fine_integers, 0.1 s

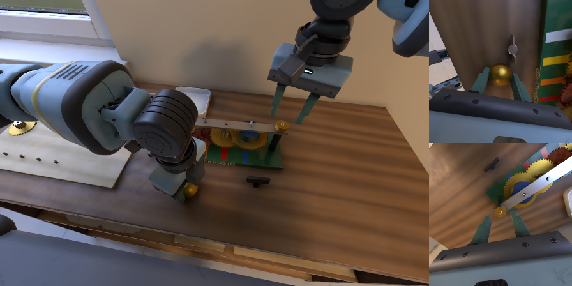R 512 -95 947, 1 0 -100, 34 94 0, 44. L 373 102 816, 0 -1 -100, 94 -34 0, 46. Base. Head 9 52. Camera 219 12 1197, 60 10 -79, 16 -99 0
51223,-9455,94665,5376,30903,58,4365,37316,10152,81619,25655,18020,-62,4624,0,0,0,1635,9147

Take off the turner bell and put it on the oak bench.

51261,-9455,94661,5378,30906,58,4365,37315,10154,81419,25656,18019,-66,3254,0,17,0,1609,9147
